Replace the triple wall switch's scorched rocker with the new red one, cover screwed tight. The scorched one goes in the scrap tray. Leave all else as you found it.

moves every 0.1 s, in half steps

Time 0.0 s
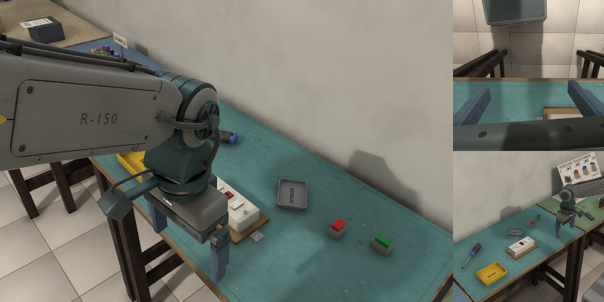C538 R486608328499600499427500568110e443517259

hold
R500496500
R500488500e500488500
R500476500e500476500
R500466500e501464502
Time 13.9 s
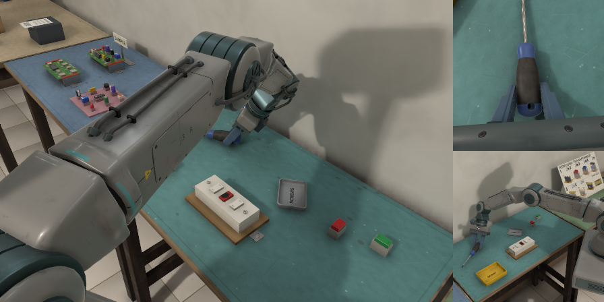C538 R503646450451585518534500594032e498557369

R504420498484500457500
R505394502481498442500
R513402502479494439500
R520408508478490437500
R516414509480486436500
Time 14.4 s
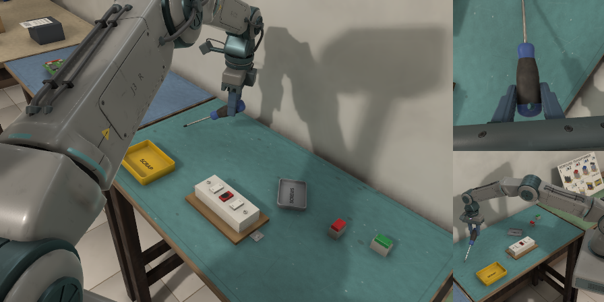C538 R506622451500600500529500596032e477537373

R509424509482484437500
R505432509484484436500
R497440506486484435500
R484448504488484434500
R470462502490484435500
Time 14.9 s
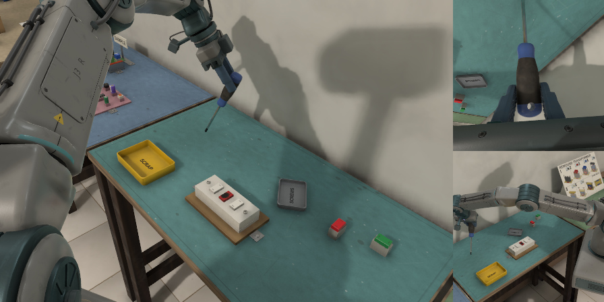C538 R505606453554584493514500599032e453535375

R458476502492484434500
R444492500493488436500
R435500501495492439500
R452508503496496459500
R479512502499498480500
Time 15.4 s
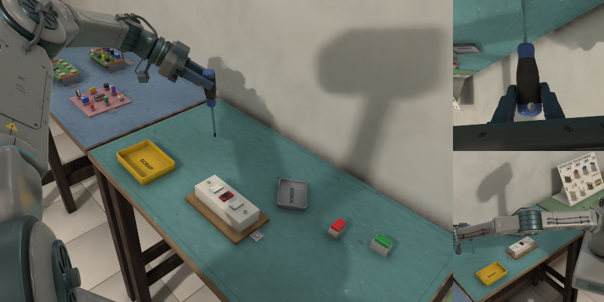C538 R492605454587550495506500600032e427547374

R499510498
hold
hold
hold
R500504500
R500508500
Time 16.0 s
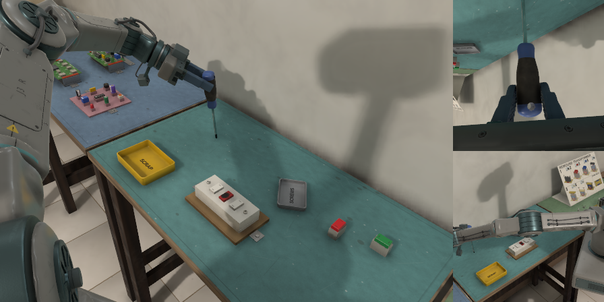C538 R492606453587549495506499600032e426549374

hold
hold
hold
R502508499499500503507
R502508499500500504500
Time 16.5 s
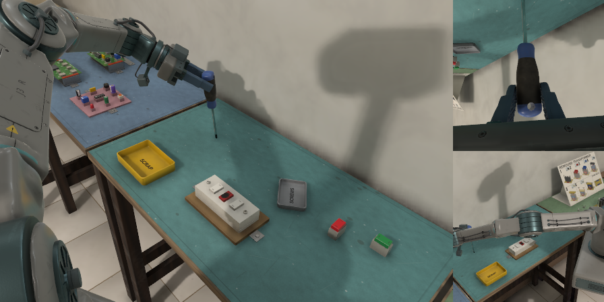C538 R492606453587548495506499600033e426549374

R502508499500500518500
R500510500502500533500
R501512502502500542500
R501512502503500544500
R501512502503500544500
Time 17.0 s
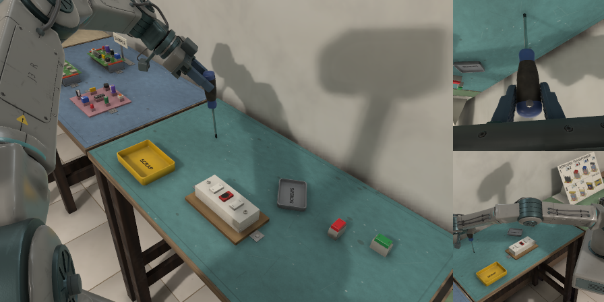C538 R492607453570571496506500600033e433540374

R500512500503500544500
R500512500503498544500
R500510500502498542500
R499510498502500542500
R497512499502500542500
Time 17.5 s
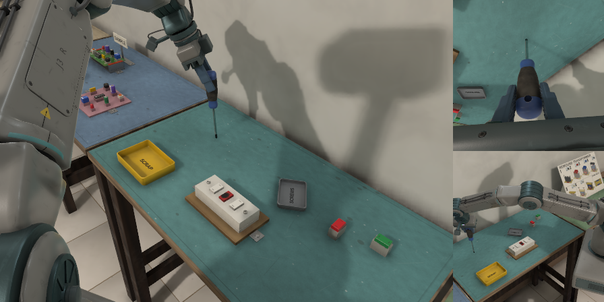C538 R492608453540592499506499600032e447529373

R497512499501500545500
R497512499501500545500
R499512498500500543500
R497512499501500540500
R497510499501500527500
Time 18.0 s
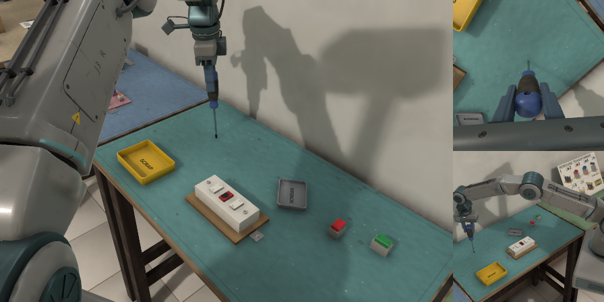C538 R491608454506600501507499600032e463527372

R499510498500500513500
hold
hold
R500498500498500501490
R499484498498504501500
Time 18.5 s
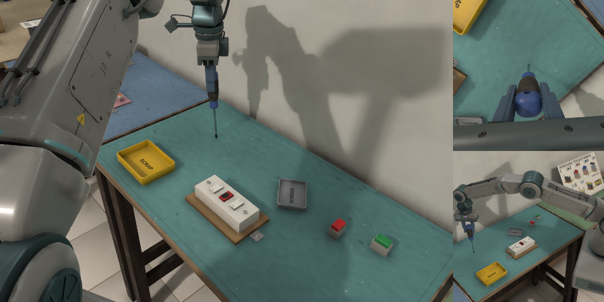C538 R491608453504600500507499600031e465527371

R502452495499524503500
R503426489501548502500
R505424475501560502500
R503438458501564502500
R506454434501564502500
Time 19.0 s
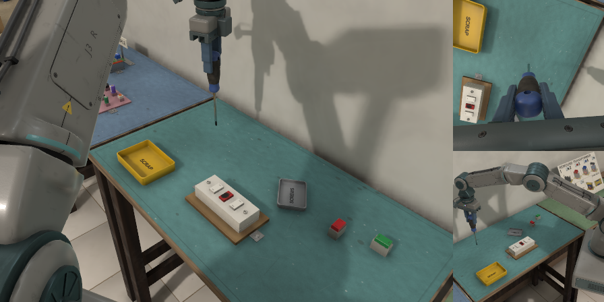C538 R492592447502600500550499586031e463518367

R507468415501562502500
R507484397499562503500
R505494386499562503500
R506500379501562502500
R506506375501562502500
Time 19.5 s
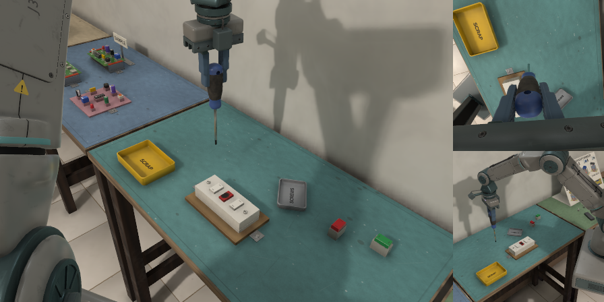C538 R493589419500600501589500546031e456496350

R505518377501562502500
R505528389499558503500
R502520431498538501500
R502508474
hold
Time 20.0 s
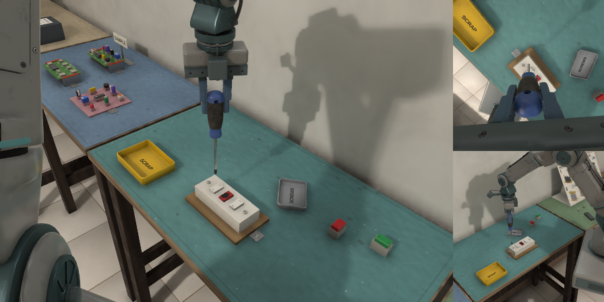C538 R494593400500600501599500513031e453486338

hold
R485508492
R471516484
R475514486
R491508496
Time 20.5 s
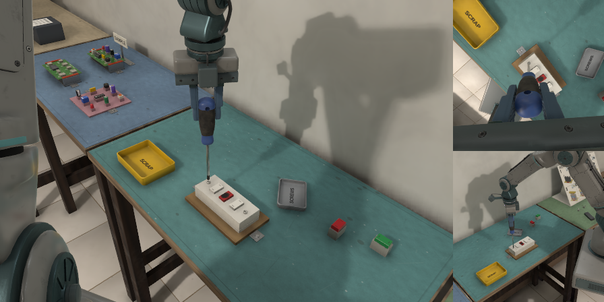C538 R490596398500600500599500514031e451486338

hold
hold
hold
R499500498
R501502497
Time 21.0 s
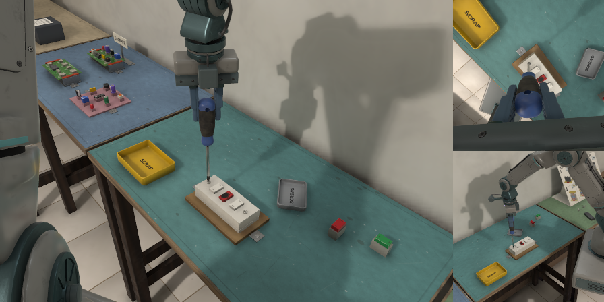C538 R490596398500600500599500514031e451486338

hold
hold
hold
R500506500
R500514500
hold
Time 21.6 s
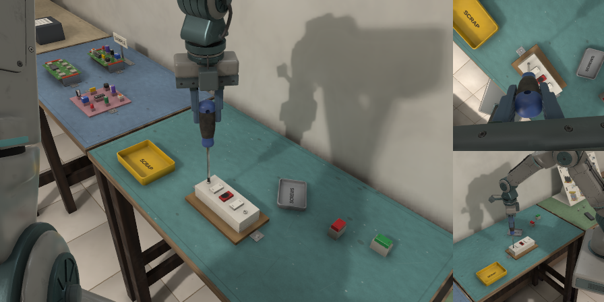C538 R491597398500600501599500514031e451486338

R499510498
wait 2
R497508499497454499500
R495506498497406499500
R495506496498382501500
R496506493498380501500
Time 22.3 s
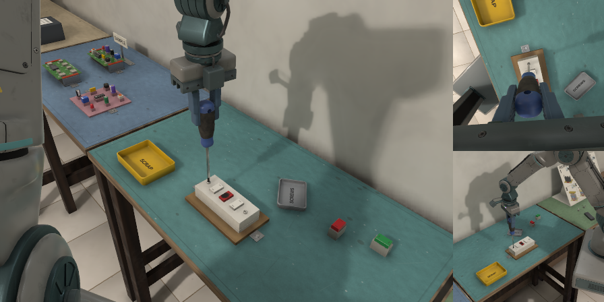C538 R490597397501600500578499562031e455485336

R496504493498380501500
R496504493497380499500
R498504492497380499500
R502504490498380501500
R502504490498380501500
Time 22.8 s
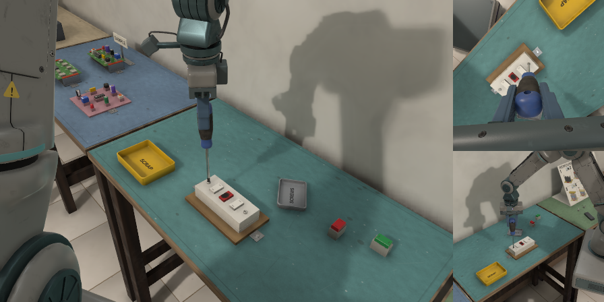C538 R489597396501600501483499599031e462483332

R502504492497380499500
R503504494497380499500
R506504494497380499500
R509504495497380499500
R507504496497380499500
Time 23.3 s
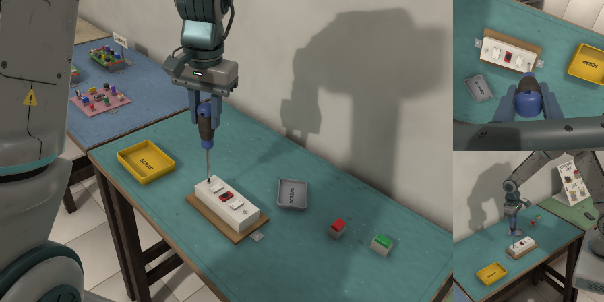C538 R490597394500600501405500532031e470482329

R508504498497380499500
R506504499496380497500
R507504501496380497500
R507504501497380499500
R506504503497380499500
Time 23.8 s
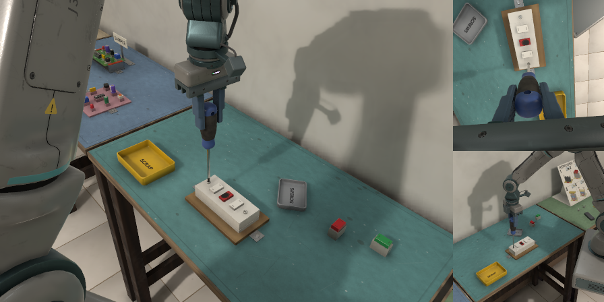C538 R492597395500600501426501432031e478483327

R505504504497380499500
R503504505496380497500
R503504505499380498500
R502504504499380498500
R500502504499388498500
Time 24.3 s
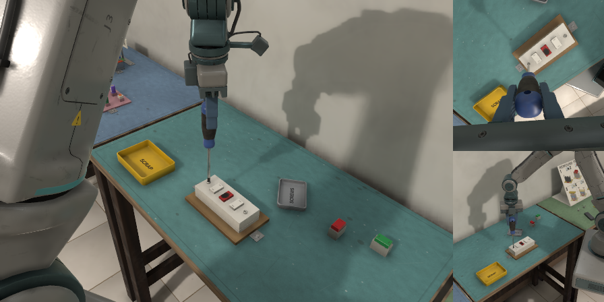C538 R492597397500600501524501403031e486485326

R499494503497426499500
R502486499498478501500
R503486496500544500500
R502492495500594500500
R499498494500618500500
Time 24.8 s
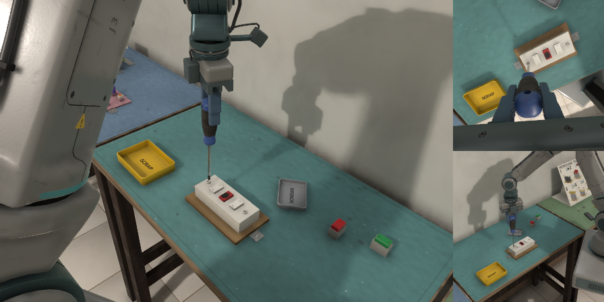C538 R492595396500600500523500403031e486485325

R501500493500624500500
R500498491500624500500
R497498495501624502500
R495500496501624502500
R494500497500624500500
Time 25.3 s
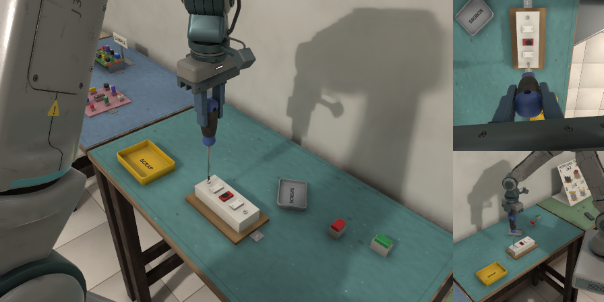C538 R492595395500600500423500437031e477483327

R494500497500624500500
R492500498500624500500
R493500499501624502500
R494500501501622502500
R495500503501622502500
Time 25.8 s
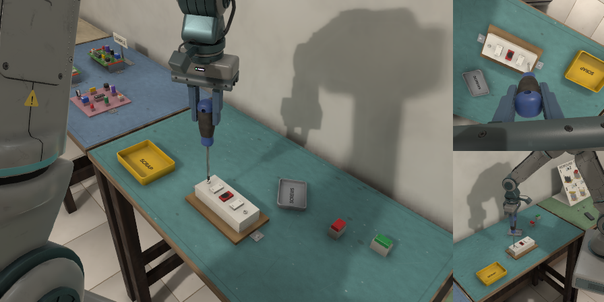C538 R490595394500600500409500542031e469482329

R494500506500624500500
R495500507500624500500
R497500506500624500500
R498502505501624502500
R501502506503624501500
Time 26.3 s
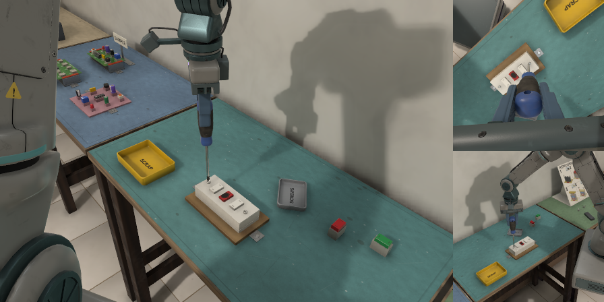C538 R489596396500600500498500600031e462483332

R502500508502624499500
R504498507500624500500
R505500504501624502500
R505500504501616502500
R504500503500574500500
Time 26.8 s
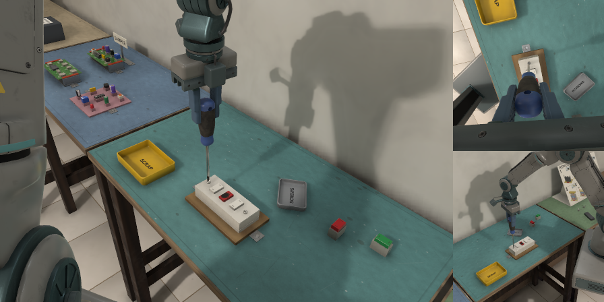C538 R490596397500600500588500547031e455485336

R501500502500528500500
hold
R501500497500500500500
hold
R500506500
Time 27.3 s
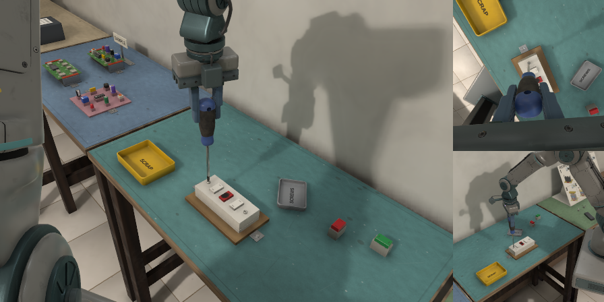C538 R490596397500600500593500536031e454485336

R500512500
R500510500
hold
hold
R496504497500452500500
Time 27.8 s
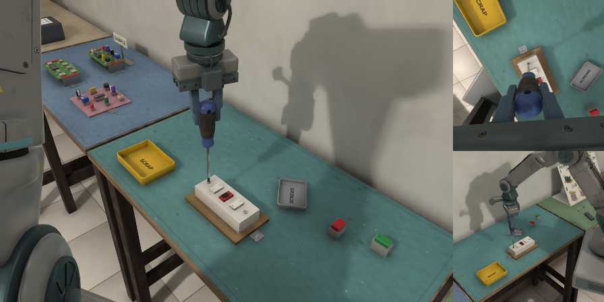C538 R490597398500600500593500536031e454485337

R495506496499402498500
R494506494497376499500
R497506495498374501500
R499506494498374501500
R498506492498374501500
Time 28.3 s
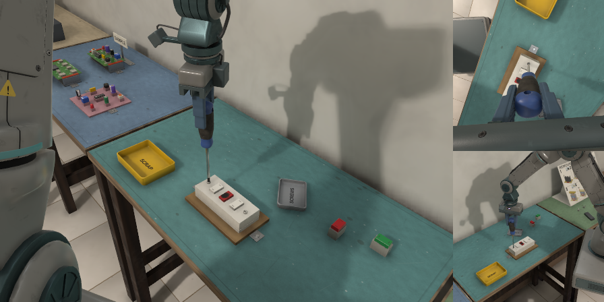C538 R489597396501600501520499598031e461483333

R500506491497374499500
R502506492497374499500
R504506491497376499500
R505506493497376499500
R506506494497374499500
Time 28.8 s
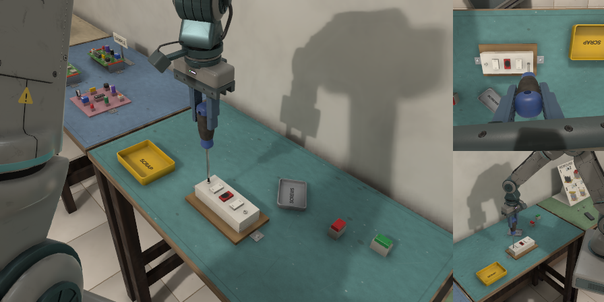C538 R490597395501600501421500561031e468482330

R507506496496374500500
R508506498497374499500
R508506498497374499500
R506506499496374497500
R507506501496374497500
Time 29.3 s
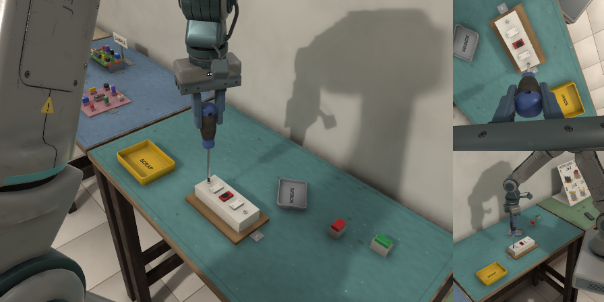C538 R491597395500600501410500456031e476483327

R508506502496374497500
R506506503497374499500
R505506504497374499500
R503506505499374498500
R501506506499374498500
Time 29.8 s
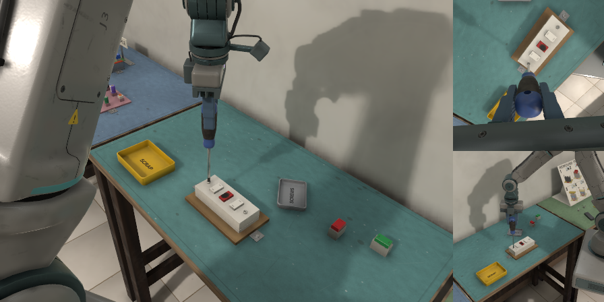C538 R492597396500600501501501400031e485485326

R500504504499382498500
R501496502499424498500
R502488499499478498500
R503486496500544500500
R500492496500594500500
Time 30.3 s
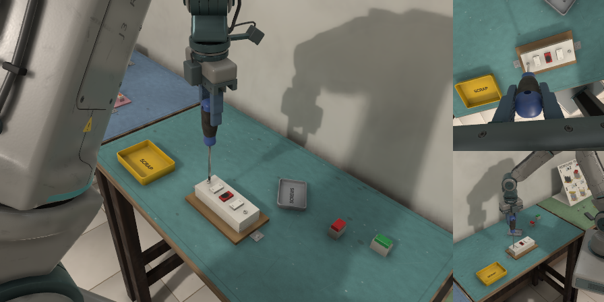C538 R492595396500600500542500409031e488486325

R502498495500618500500
R501500493500622500500
R498500492501624502500
R496498493501624502500
R495500496501624502500
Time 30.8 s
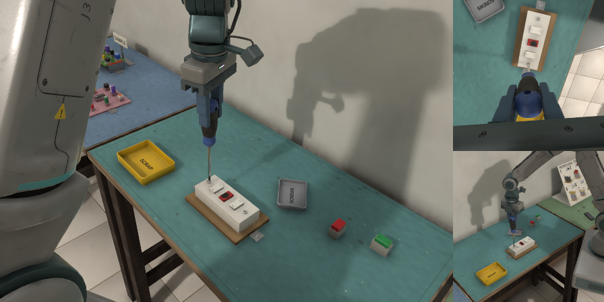C538 R492595395500600500439500421031e479483326

R494500497500624500500
R492500498500624500500
R492500498501624502500
R493500499501624502500
R494500501501624502500
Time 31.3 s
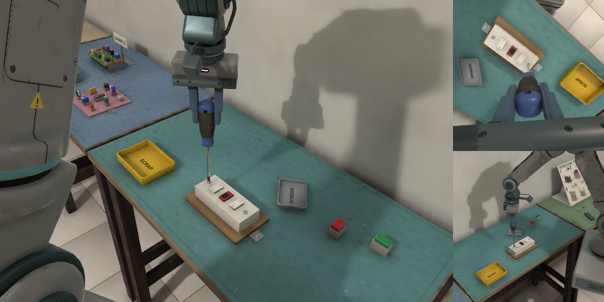C538 R490596394500600500402500521031e471482328

R493500504501624502500
R494500506501624502500
R497500506500622500500
R498500508500624500500
R499500507500624500500
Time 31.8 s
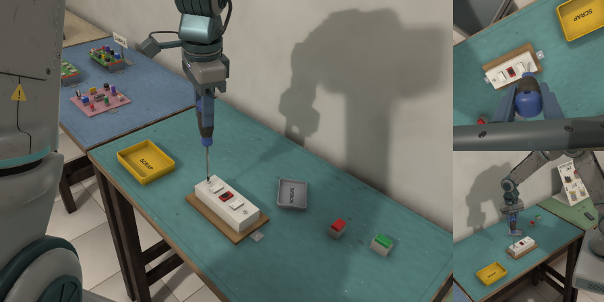C538 R489596396500600500476500597031e464482331

R501500506501624502500
R503500505503624501500
R503500505502624499500
R503500505500624500500
R505500504501614502500
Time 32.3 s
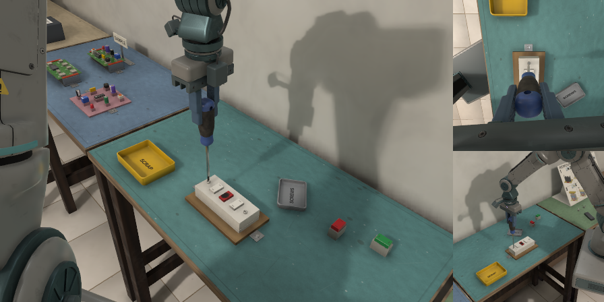C538 R489596397500600500577500564031e457484335

R505500502500574500500
hold
R500500500500504500500
hold
R500500500500500500500
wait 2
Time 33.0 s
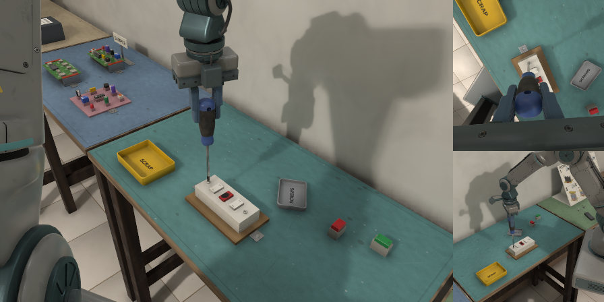C538 R490596398500600500593500536031e454485336

hold
R501502502
R501508502
R500512500
hold
hold
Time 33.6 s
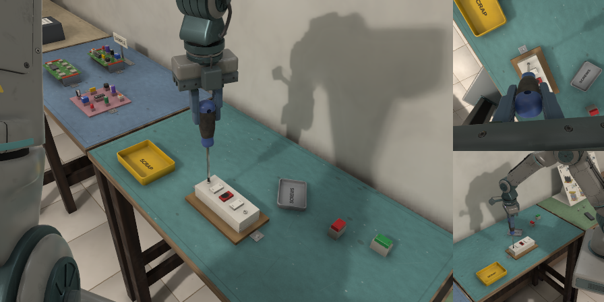C538 R490597398500600500593500536031e454485337

hold
R499506498500452500500
R495506496500402500500
R494506494500378500500
R496506493498374501500
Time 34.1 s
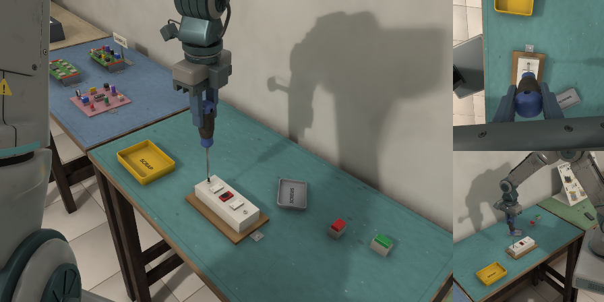C538 R489597397501600501552499586031e458484335

R496506493497374499500
R498506492497374499500
R500506491498374501500
R502506492498374501500
R502506492497374499500
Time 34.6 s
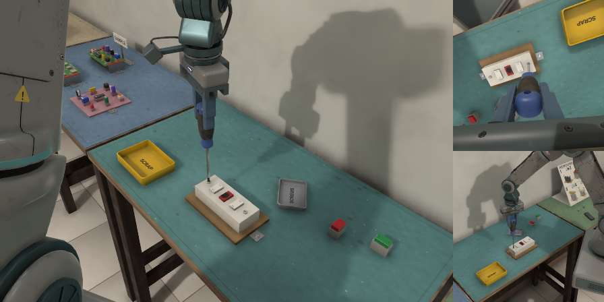C538 R489597395500600501445499584031e466483331

R505506493497376499500e539500488
R506506494497376499500
R509506495497374499500
R507506496497374499500
R508506498497374499500
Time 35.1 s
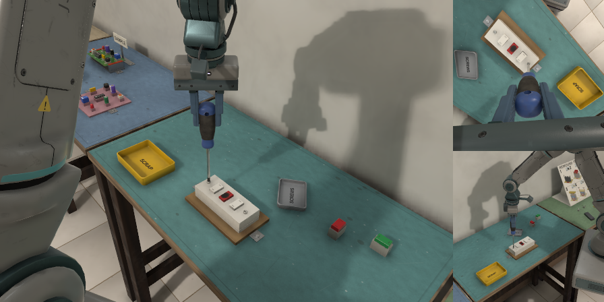C538 R491597395500600501401500488031e475483328

R507506501497374499500
R507506501497374499500
R506506503498374496500
R506506503499374498500
R505506504499374498500
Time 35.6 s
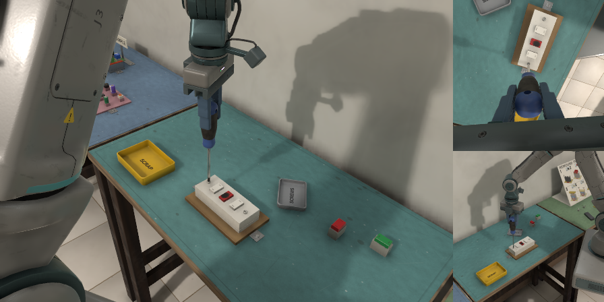C538 R492597396500600501468500405031e483484326

R503506505499376498500
R501506506499376498500
R501504506499382498500
R500496504499424498500
R500488500500478500500
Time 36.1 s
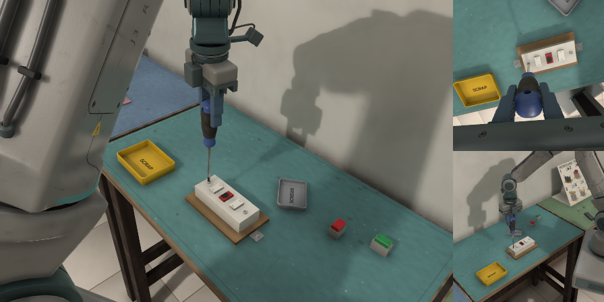C538 R492596397500600500553500415031e492487325

R503486496500544500500
R501492493500594500500
R499498494500618500500
R499500494500622500500
R498498492500622500500
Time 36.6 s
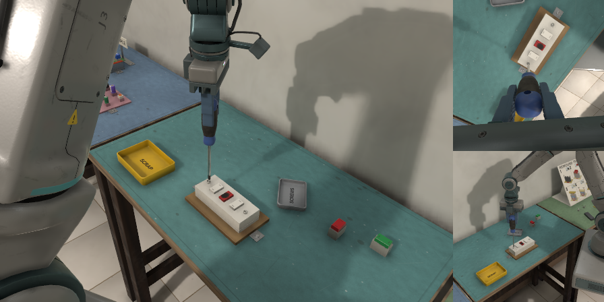C538 R492595395500600500468500405031e484484325

R496500493500624500500
R494500494501624502500
R494500497501624502500
R494500497501624502500
R493500499500624500500
